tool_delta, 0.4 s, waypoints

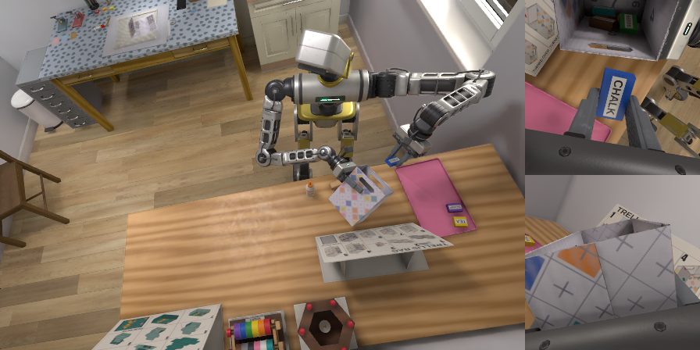R 226 1021 417, 60 -6 -80, -62 -67 -41, 80. L 332 954 491, -35 91 -22, -47 4 88, 31. Base. Camera 1178, -14 89 44, 99 16 0

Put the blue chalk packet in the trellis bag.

R500500500501501500497 L572513550502510488498 B500500500
